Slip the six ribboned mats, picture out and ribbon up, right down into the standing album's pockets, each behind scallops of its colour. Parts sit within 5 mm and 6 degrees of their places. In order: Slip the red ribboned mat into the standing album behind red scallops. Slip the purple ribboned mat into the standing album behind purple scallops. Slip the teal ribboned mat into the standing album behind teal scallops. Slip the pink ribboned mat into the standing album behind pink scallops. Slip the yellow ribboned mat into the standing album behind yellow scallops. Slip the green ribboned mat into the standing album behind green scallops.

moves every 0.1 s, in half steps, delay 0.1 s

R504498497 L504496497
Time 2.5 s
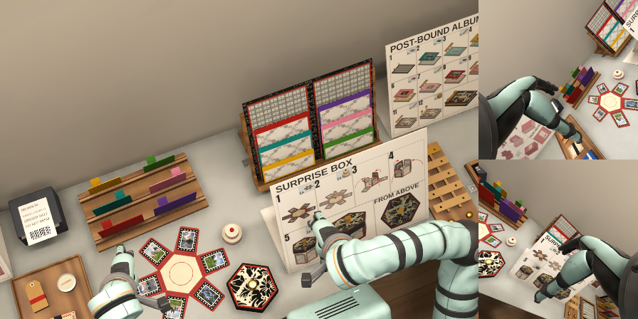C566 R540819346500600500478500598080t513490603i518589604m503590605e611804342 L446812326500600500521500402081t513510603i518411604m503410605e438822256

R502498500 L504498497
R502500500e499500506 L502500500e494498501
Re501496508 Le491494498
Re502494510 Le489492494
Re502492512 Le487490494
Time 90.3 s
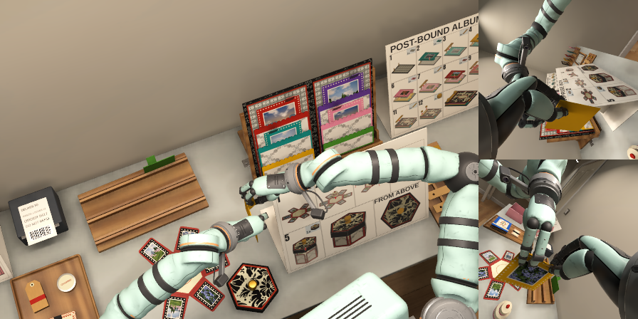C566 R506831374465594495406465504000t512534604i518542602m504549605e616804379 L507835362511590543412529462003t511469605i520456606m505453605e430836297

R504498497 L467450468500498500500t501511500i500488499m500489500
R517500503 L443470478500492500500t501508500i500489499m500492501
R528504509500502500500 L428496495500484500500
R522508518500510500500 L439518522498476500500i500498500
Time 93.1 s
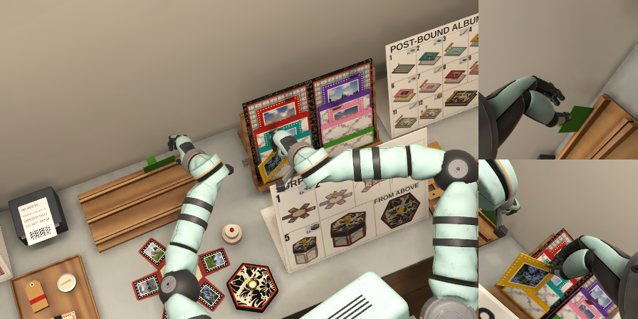C566 R523853417490597520460478589000t512534604i518542602m504550605e610802379 L456883427458590511536527411025t513479605i520442605m505442606e467849328

R537514532501534494500
R533518536499532494500
R527522544499530496500
R513522538502520498500
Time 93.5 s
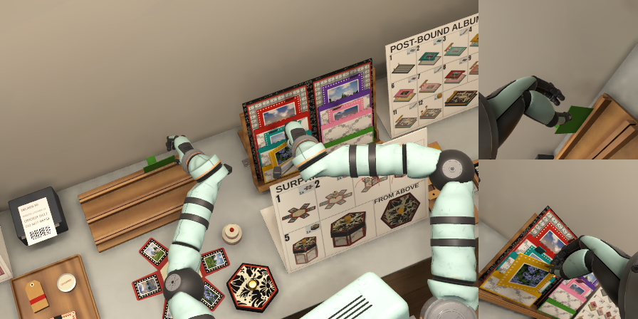C566 R531857425499598521483479596000t512534604i518542602m504550605e608802379 L455885428457590511537529412025t513479605i520442605m505442606e469849329

R503518528502510498500
R501508514
hold
R499496496500500500500
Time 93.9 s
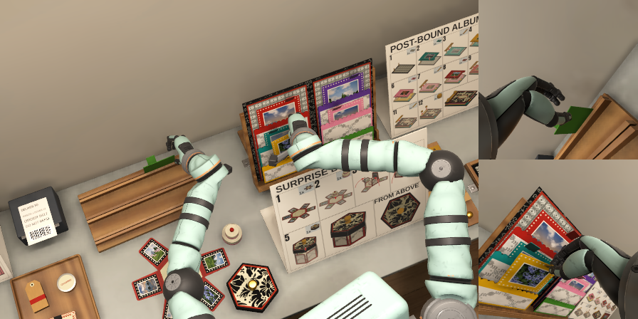C566 R533861433503598521493479598000t512534604i518542602m504550605e604805380 L455885429457590511537529412025t513479605i520442605m505442606e469849329

hold
hold
hold
hold
hold
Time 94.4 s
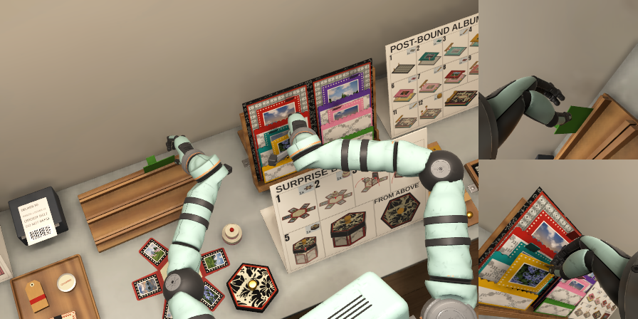C566 R532861432503598521493479598000t512534604i518542602m504550605e604805380 L455885428457590511537529412025t513479605i520442605m505442606e469849329

R499496496
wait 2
R500496498
hold
R498498500500502500500
R497502505498504498500
R494508509495506495500
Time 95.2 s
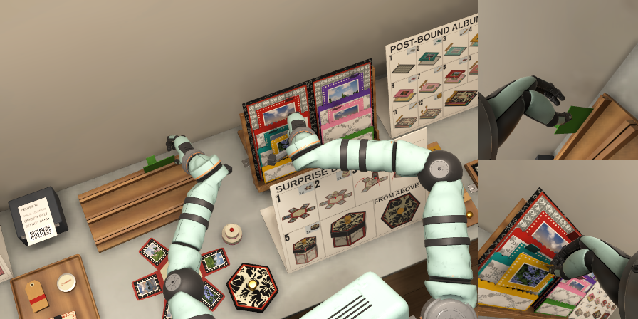C566 R532861433503598520494480598000t512534604i518542602m504550605e603806380 L455885428457590511537529412025t513479605i520442605m505442606e469849329

R492508510493506495500
R494508509495506497500
R496510511497504496500
R497510507500500500500
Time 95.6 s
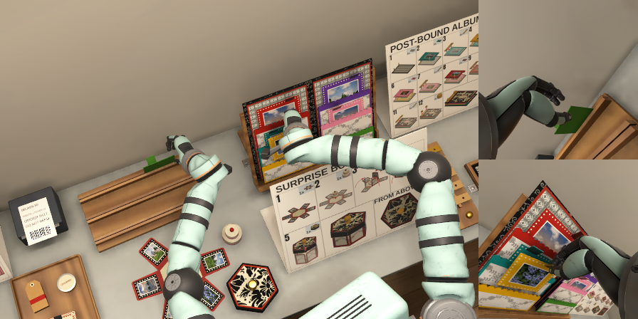C566 R530865436508599515498485599000t512534604i518542602m504550605e597808380 L455885428457590511537529412025t513479605i520442605m505442606e469849329

R500508500505498503500
R503508495
R503512493
R499510492
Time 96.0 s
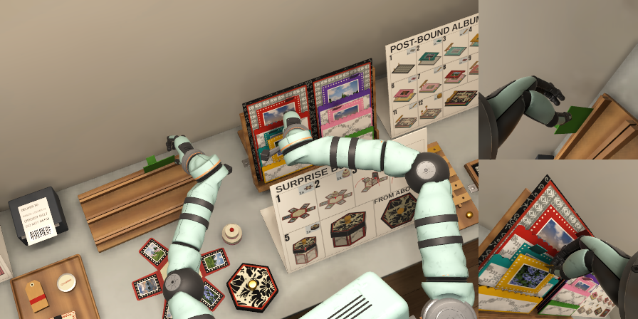C566 R530867436506598517497483598000t512534604i518542602m504550605e598809381 L455885428457590511537529412025t513479605i520442605m505442606e469849329

R490504492498502498500
R490500492
R495498493498500498500
hold
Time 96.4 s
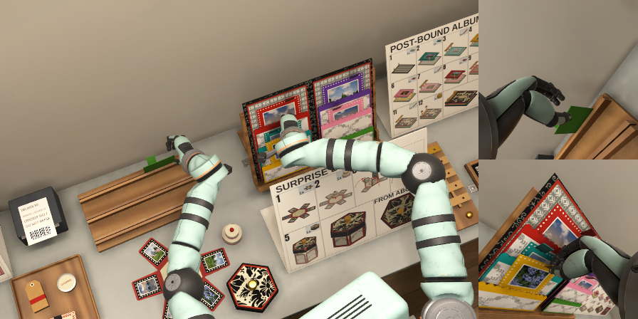C566 R529869435507598516498484599000t512534604i518542602m504550605e596810381 L455885428457590511537529412025t513479605i520442605m505442606e469849329

hold
hold
hold
R502498498501500504500
R504502497500498508500
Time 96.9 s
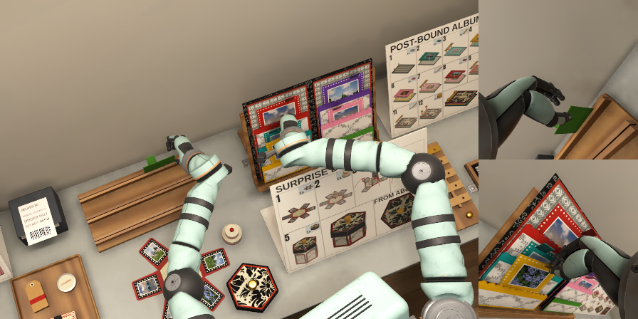C566 R529869435507599515498485599000t512534604i518542602m504550605e596810381 L455885428457590511537529412025t513479605i520442605m505442606e469849329

R509508496496500509500
R514514497494504509500e511506502
R517522495494506509500
R517530491493504507500
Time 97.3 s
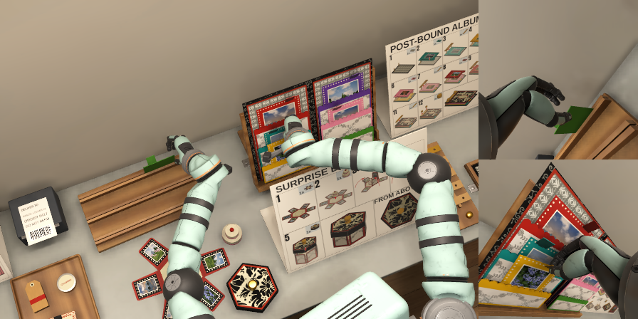C566 R531872435500599512500488599000t512534604i518542602m504550605e599811381 L455885428457590511537529412025t513479605i520442605m505442606e468850329

R512528490495502505500
R510522490
R504516491498502500500
R502514491498502498500
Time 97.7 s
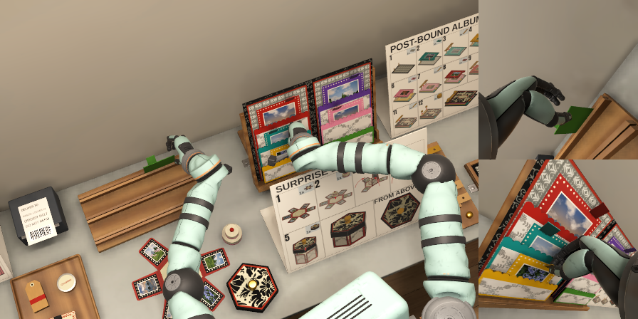C566 R533878433497600509502491600000t512534604i518542602m504550605e602814382 L455885428457590511537529412025t513479605i520442605m505442606e468850329

R502510491498500498500t500501500
Rt501500500
hold
hold
Rt501501499i500496498
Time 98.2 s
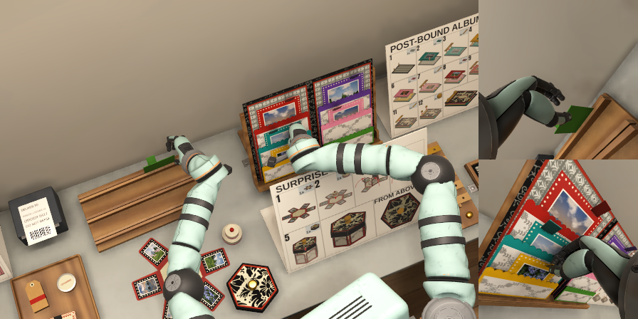C566 R533878433498600509503491600000t512534604i518544602m504551605e602814382 L455885428457590511537529412025t513479605i520442605m505442606e469850329

Rt501502499
R501504496
R500496500
R498494500
R500494498t501501500
Rt501502500
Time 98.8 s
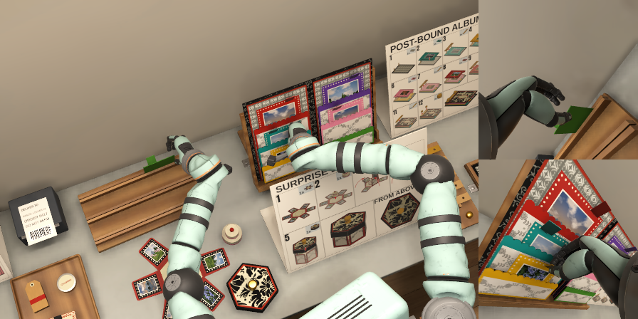C566 R533878433498600508502492600000t512533604i518542602m504550605e602814382 L455885428457590511537529412025t513479605i520442605m505442606e468850329

Rt501503500
hold
Rt500496500i500501500
Rt502498499i500501500
Ri500499500
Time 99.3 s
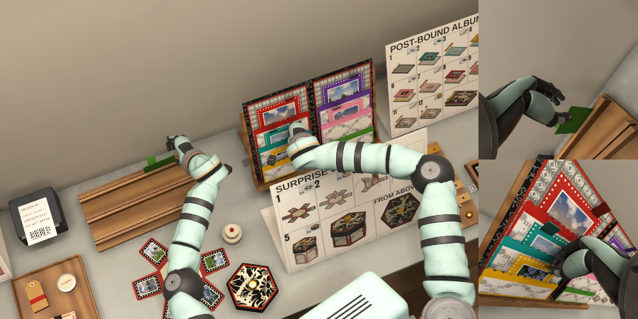C566 R533878433498600508502492600002t512532605i518543602m504550605e602814382 L455885428457590511537529412025t513479605i520442605m505442606e468850329

Rt501496500i500499500
Rt499494501
Rt498493501
Rt498493501
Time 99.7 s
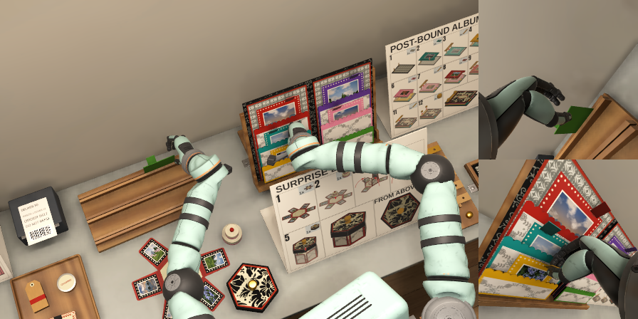C566 R533878433498600508502492600006t513527605i518543602m504550605e602814382 L455885428457590511537529412025t513479605i520442605m505442606e468850329

Rt498494500
Rt498494500
Rt499495500
hold
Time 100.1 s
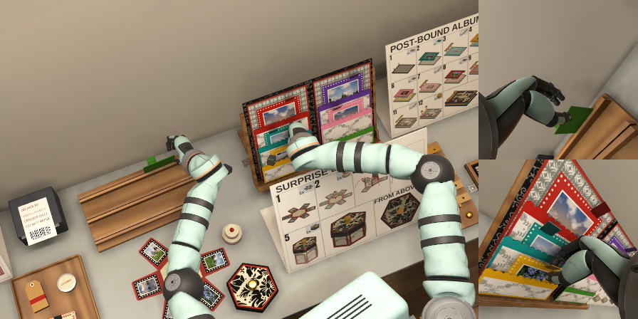C566 R533878433498600508502492600014t511520605i518543602m504550605e602814382 L455885428457590511537529412025t513479605i520442605m505442606e468850329

Rt500499500
hold
L495502497t500494500i500505500m501505500
R500494498 L487510498
R500492498 L484518499i500506500m500506500
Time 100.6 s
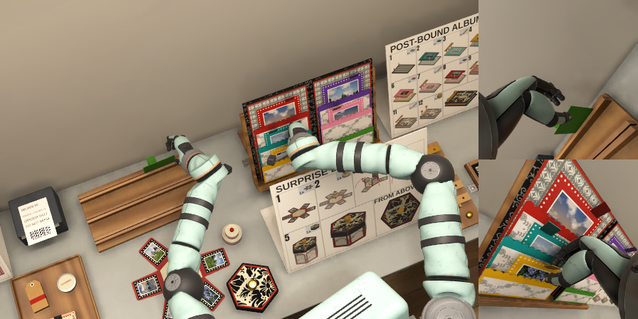C566 R533878433498600508502492600015t511518605i518543602m504550605e602814382 L455886429457590511537529412023t513478605i520443605m505443606e469850329

R499490496 L484522499t500495500i500506500m500506500
R501488496 L487520498t500495500i500506500m500506500
R502488498 L489518498t500495500i500506500m500506500
R500490498t500499500 L493512497t500495500i500506500m500506500
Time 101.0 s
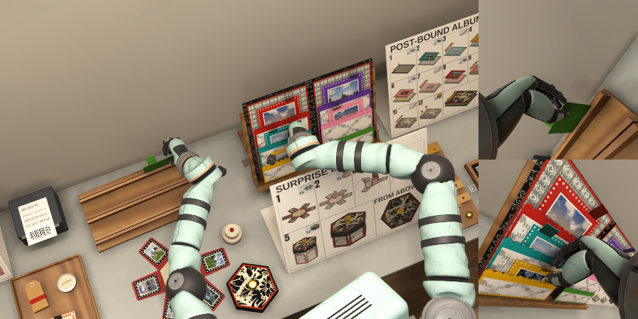C566 R533876433498600508502492600015t511518605i518542602m504549605e602813382 L451892429457590511537529412007t513471605i520451606m506452606e471850329

R500492498 Lt500495500i500506500m500506500
Lt500495500
Lt500497499i499502499m500502499
Lt501493497i499503498m499503497
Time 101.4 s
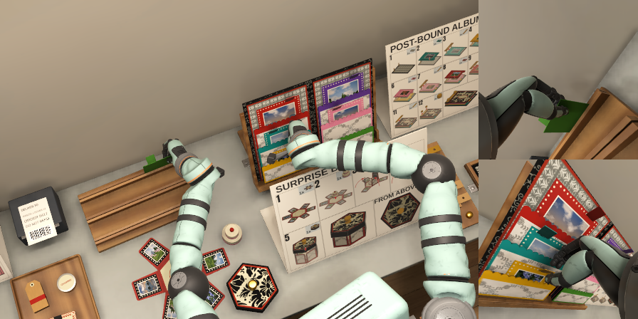C566 R533875433498600508502492600016t511518605i518542602m504549605e602813382 L450893430457590511537529412000t513468605i521456606m506456607e471850330

Lt501488495i498505497m499505496
hold
Lm499506497
hold
